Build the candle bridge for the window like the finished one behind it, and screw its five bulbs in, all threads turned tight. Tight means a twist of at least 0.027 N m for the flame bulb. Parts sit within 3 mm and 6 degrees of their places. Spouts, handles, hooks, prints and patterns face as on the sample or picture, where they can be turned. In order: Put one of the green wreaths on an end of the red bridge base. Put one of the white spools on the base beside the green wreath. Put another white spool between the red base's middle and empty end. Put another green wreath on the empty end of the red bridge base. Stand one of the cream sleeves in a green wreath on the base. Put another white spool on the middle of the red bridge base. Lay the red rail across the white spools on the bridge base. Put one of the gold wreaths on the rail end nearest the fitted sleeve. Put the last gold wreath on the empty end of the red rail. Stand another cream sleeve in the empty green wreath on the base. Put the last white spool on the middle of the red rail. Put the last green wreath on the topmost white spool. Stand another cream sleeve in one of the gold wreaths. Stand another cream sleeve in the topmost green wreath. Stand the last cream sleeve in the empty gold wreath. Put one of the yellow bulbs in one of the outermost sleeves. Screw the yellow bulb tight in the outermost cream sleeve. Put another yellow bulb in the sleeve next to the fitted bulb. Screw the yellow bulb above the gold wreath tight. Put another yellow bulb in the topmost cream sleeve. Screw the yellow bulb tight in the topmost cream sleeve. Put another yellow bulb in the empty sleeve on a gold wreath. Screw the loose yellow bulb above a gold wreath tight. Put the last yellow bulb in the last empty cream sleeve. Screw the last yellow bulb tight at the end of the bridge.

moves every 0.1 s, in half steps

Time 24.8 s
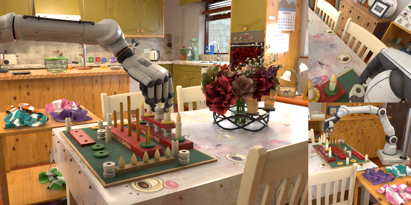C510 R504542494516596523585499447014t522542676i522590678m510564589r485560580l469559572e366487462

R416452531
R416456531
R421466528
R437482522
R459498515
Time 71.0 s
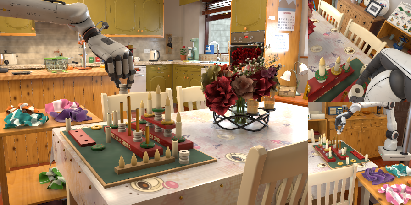C510 R473527518516596522581500441014t521541676i522589678m509563589r486560580l469559573e346466464

R501498498
R508498506501500498500
R514500514
R516506519
R514508517498500499500
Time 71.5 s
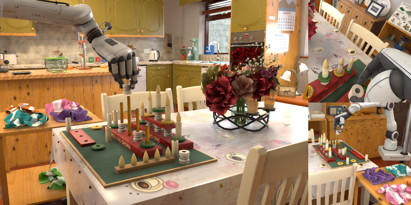C510 R476527522517596522581500441014t521541676i522589678m509563589r486560580l469559573e349468466

R508510509
R503510503
R498510499
R497512497
R497520497
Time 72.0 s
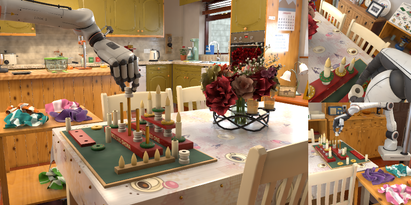C510 R477530523517596522581499441014t521541676i522589678m509563589r486560580l469559573e351468467

R497534497
R498546499
R497554497
R497560497
R500560497
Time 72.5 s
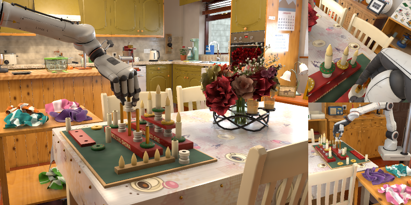C510 R477546523517596522581499441014t521541676i522589678m509563589r486560580l469559573e351469468

R500562497
R497560497
R497558497
R497558497
R497556497
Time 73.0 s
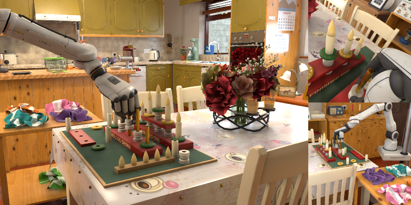C510 R477563523517596522581499441014t521541676i522589678m509563589r486560580l469559573e355470470

R497548497
R500532497
R500516497
hold
R497500497
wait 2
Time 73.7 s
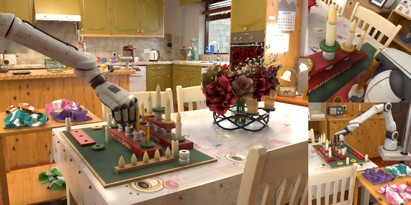C510 R477569523517596522581499441014t521541676i522589678m509563589r486560580l469559573e357471471

Rt501508498i501493498
Rt499500500i500499500
Rt500499500i500501500
Rt500498500i500501500
Rt500498500i500502500
Rt500498500i500503500
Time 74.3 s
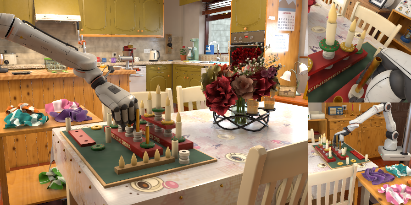C510 R477569523517596522581499441018t521538676i522591678m509563589r486560580l469559573e357472472

Rt500494500i500508500m500499506r500499502l500499502
Rt501496500r500498509l501497508
Rm500499508l500499506
Rt500499500m499500509r500499504l500499503
Rm499500509r500500503l500500502
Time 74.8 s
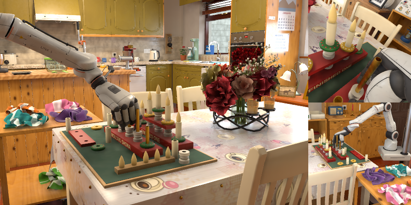C510 R477569523517596522581499441026t521534676i522599678m509562600r486558588l469557579e357471472

Rm500500503r500500503l501500502
R498490499m500500503r500500503l501500502
R498476499m500500503r500500503l501500502
R500454497l500500502
R500430497r500499502l500500502
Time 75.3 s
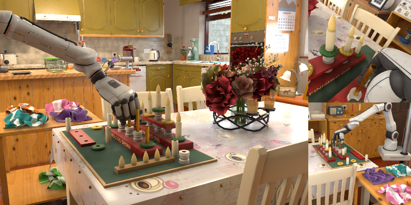C510 R477563523517596522581499441026t521533676i522600678m509562605r486558593l469557583e355471471

R498410499l500499502
R498396499l501499501
R497398497500498500500l501499501
R496404499499494502500
R487422502496486502500
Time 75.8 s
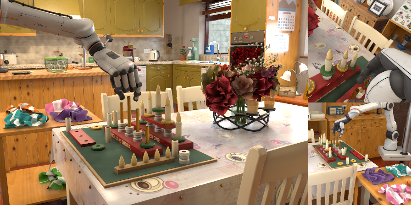C510 R477536523516596521583499444026t521533676i522600678m509562605r486557594l470555584e351468467

R474438506494476500500
R457460511494470500500
R444478513492466501500
R437494515492466501500
R435506515492466501500
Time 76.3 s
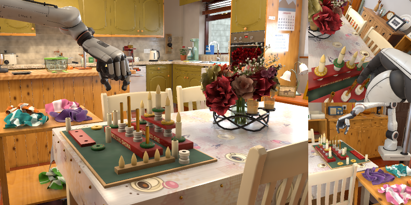C510 R463530527510598517596495471026t521533676i522600678m509562605r486557594l470555584e341465462

R432518515493464502500
R432528518493464502500
R433540517493466502500
R433552517492466501500
R440566515493466502500
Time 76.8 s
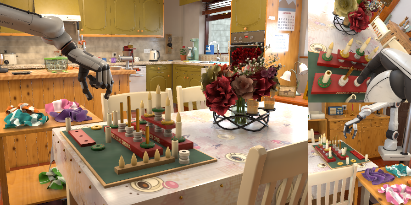C510 R445541532505599511600494504026t521533676i522600678m509562605r486557594l470555584e330463455

R444582513493466502500
R457586511493472502500
R471582507496478502500
R483568501497486503500
R494546498500492503500
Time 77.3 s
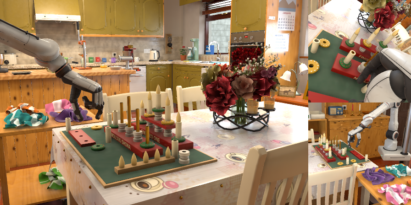C510 R436561534502600506597496525026t521533676i522600678m509562605r486557594l470555584e330463455

R498524499
hold
hold
R500498497
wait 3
R501500498
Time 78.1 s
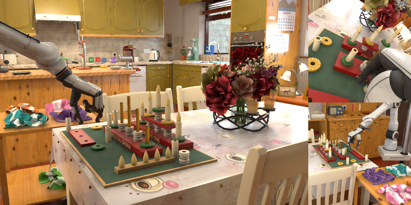C510 R436564534501600506596497527026t521533676i522600678m509562605r486557594l470555584e331463455

hold
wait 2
Rt500499501i500503501m500500501
Rt500489502i501511502m499501516
Rt500472503i505531503m498513545
Rt501464500i506536500m498554565
